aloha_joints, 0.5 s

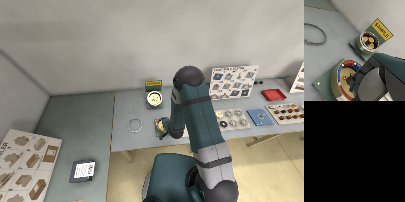R joints -28 56 138 -51 0, 378 185 897, 0 0 -100, 88 47 0, 0, tips 21 44 80, 16 55 126, 6 43 75. Torso joints 817. Base. Head 14 55. Camera 9 191 1758, 56 14 -82, 24 -97 0
[-0.484, 0.982, 2.404, -0.893, -0.001, 0.00, 0.021, 0.044, 0.080, 0.016, 0.055, 0.126, 0.006, 0.043, 0.075, 0.817, 0.000, 0.000, 0.000, 0.244, 0.959]

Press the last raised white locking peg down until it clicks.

[-0.368, 0.957, 2.422, -0.884, -0.002, 0.00, 0.021, 0.044, 0.081, 0.017, 0.048, 0.125, 0.006, 0.043, 0.075, 0.817, 0.000, 0.000, 0.000, 0.243, 0.959]
